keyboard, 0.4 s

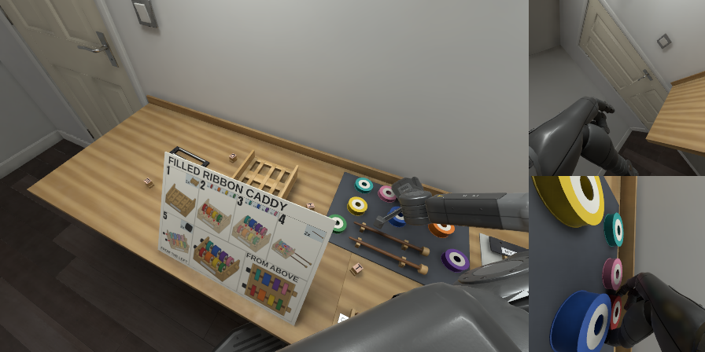R 473 649 440, 67 73 12, -18 0 98, 38, tips 15 10 125, 15 82 125, 7 44 74, -10 40 66, -21 39 60. L -623 333 172, -20 82 53, 28 57 -77, 72, tips 15 12 123, 15 -105 124, 6 -44 74, -10 -40 66, -22 -39 60. Base. Head -20 50. Camera 669, 0 77 64, 100 0 0

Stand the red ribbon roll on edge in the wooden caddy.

R> f1 s1 x19 thumb 1 15 -1 index 1 -14 -2 middle 0 0 -3 ring 0 0 -3 little 1 0 -3 L> x1
